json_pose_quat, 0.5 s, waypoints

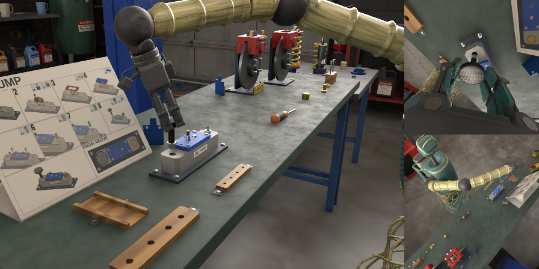R 738 284 151, -27 -19 -95, 60 -80 -1, 51. Camera 326 1093 453, 35 -87 -36, -93 -38 0
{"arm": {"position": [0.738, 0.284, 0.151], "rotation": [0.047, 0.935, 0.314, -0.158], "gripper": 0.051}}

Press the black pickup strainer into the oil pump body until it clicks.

{"arm": {"position": [0.737, 0.283, 0.141], "gripper": 0.042}}
